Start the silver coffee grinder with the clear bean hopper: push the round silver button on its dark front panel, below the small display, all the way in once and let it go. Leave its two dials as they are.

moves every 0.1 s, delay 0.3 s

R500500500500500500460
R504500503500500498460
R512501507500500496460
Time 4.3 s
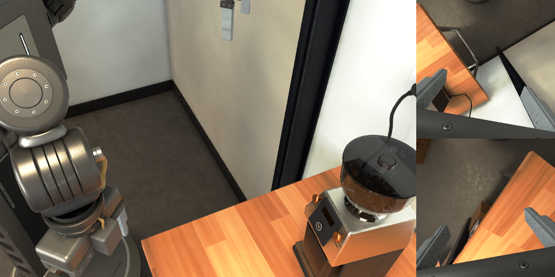C545 R461633316500600500537500593110e397557316 L516608441500600500537500593110e460549472

R524503513500500492460
R536506521500500488460
R544507525500500485460
R548507527501500483460e514518496
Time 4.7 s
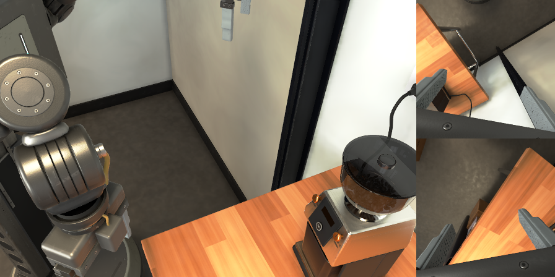C545 R466633319506600500537498593079e399558316 L516608441500600500537500593110e460549472

R549507527501500482460e516519497
R549508526501500482464
R549508525500500483500
R550508525500500483500
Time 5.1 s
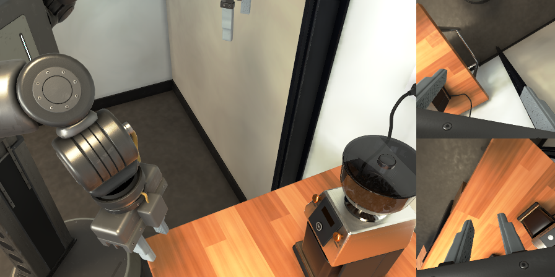C545 R485636329528596500536490593022e405565315 L516608441500600500537500593110e460549472

R550509525500500482500
R550510524501500482500
R549511522501500482500e521521509
R550512520500500482500e523528509
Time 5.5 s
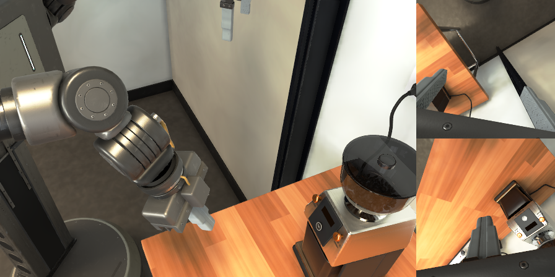C545 R505640339550587500533481593000e413572318 L516608441500600500537500593110e460549472

R549515518500500483500e522535507
R547517515500500483500
R539516509500500485500
R527512505500500489500
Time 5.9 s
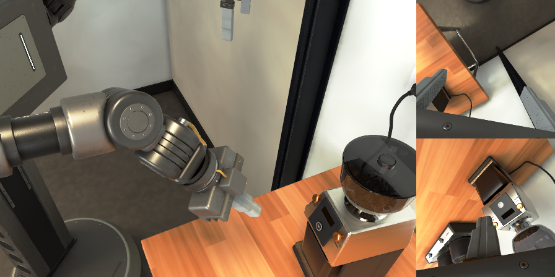C545 R526645348569573501527474593000e423584322 L516608441500600500537500593110e460549472

R515507501500500493500
hold
hold
hold
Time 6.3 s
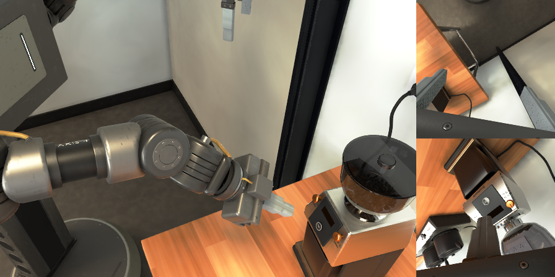C545 R538650350579561500523470592000e428594324 L516608441500600500537500593110e460549472

R500500501
hold
hold
R503506499
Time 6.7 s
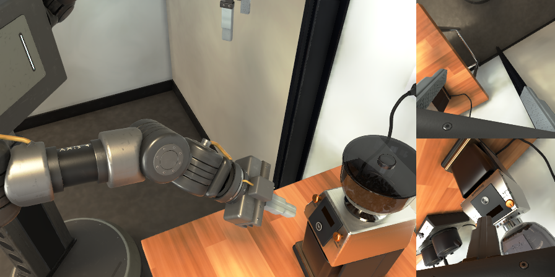C545 R538650350580560500523470593000e428594324 L516608441500600500537500593110e460549472

R507515498
R513525497
R518531497e513522514
R521530499
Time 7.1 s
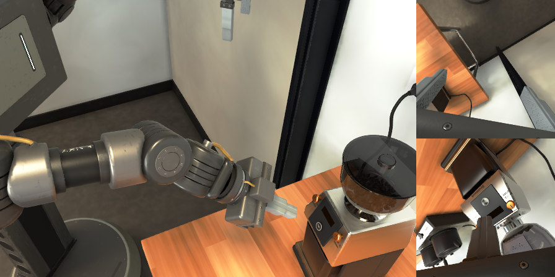C545 R539653350580560500523470593000e429596324 L516608441500600500537500593110e460549472

R522523502
R518515503
R513507503
R510503502
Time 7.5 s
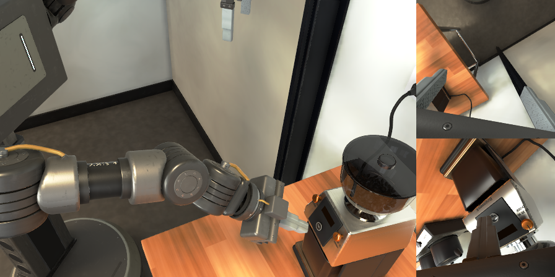C545 R548665349580561501523470593000e434606331 L516608441500600500537500593110e460549472

R509503502500500500500
R508503502
hold
R508503501
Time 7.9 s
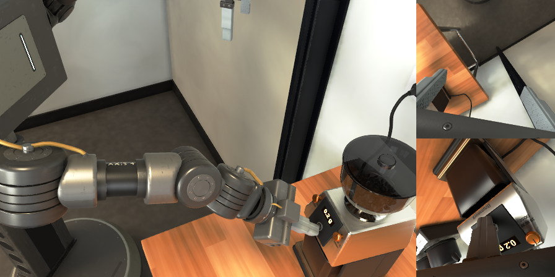C545 R552667350580561501522470593000e437610337 L515607441500600500537500593110e460549472

R508503502
hold
hold
hold
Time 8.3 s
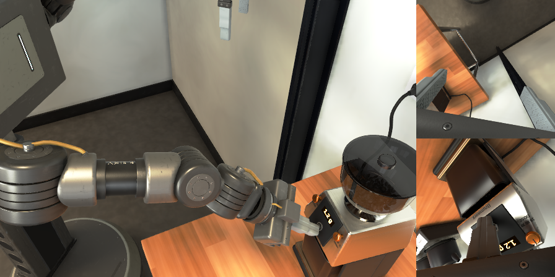C545 R552667350580561501522470593000e438610338 L515607441500600500537500593110e460549472

hold
R501500500 L504502500
R493497498
R483491497
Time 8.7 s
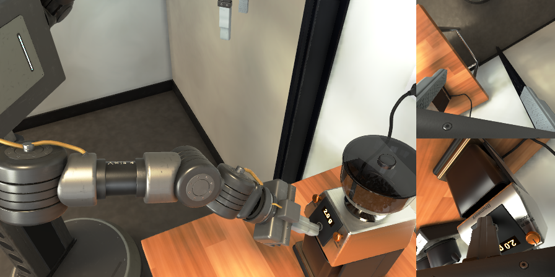C545 R552667350580561501522470593000e438610338 L515607441500600500537500593110e460549472

R474484497500500500540e484477473
R467477498500500500540e481473472 L497498500
R464474498500500500540e479473472 L497498500
R469477498500500500540e480477476 L499500500
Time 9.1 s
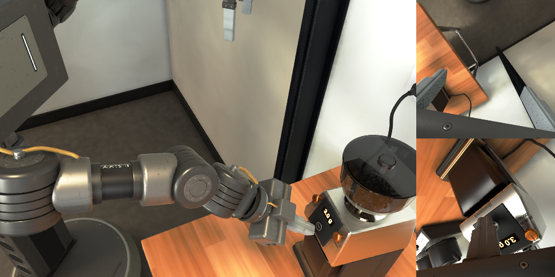C545 R547664350580561501522470593000e434605329 L517608441500600500537500593110e460549472

R476481499500500500540
R485488501500499501540 L502501501
R490492501500499501540
R495496501500500500540
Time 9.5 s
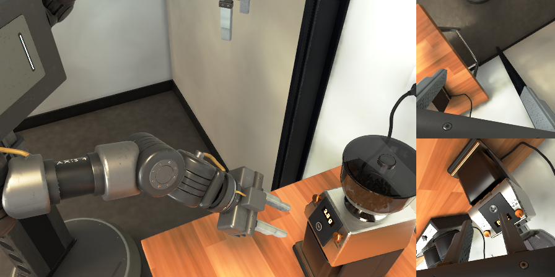C545 R533654349580560500523470593053e425595319 L516608441500600500537500593110e460549472

R498498500500500500528
hold
hold
hold
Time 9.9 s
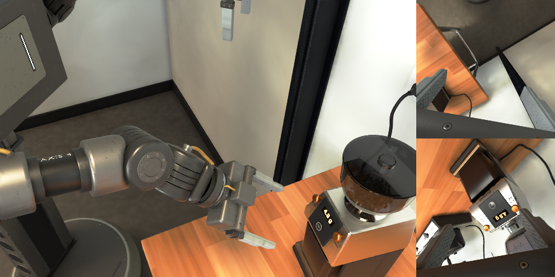C545 R531652349580560501522470593110e424593318 L516608441500600500537500593110e461549472

hold
hold
hold
hold
